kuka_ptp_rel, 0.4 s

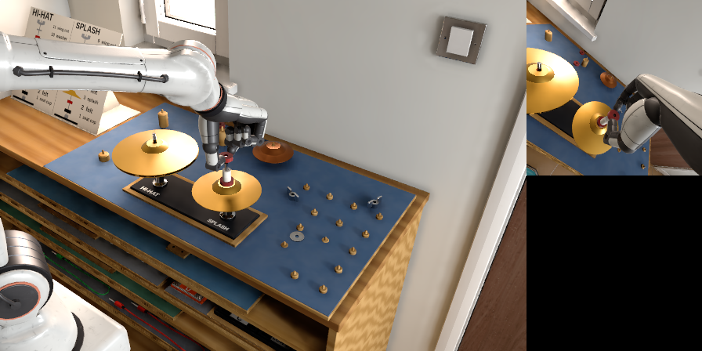R joints 24 -18 123 13 50 -58, 504 -106 177, 3 -1 -100, 99 10 3, 11, tips 25 43 154, 25 88 156, 9 63 91, -14 60 82, -31 58 74. Torso joints 365. Base. Camera -180 -644 752, 68 45 -58, 56 -83 2

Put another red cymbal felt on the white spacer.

PTP_REL {A1 -0.09, A2 0.18, A3 0.15, A4 0.22, A5 -0.40, A6 0.00}
GRIP(0.0)
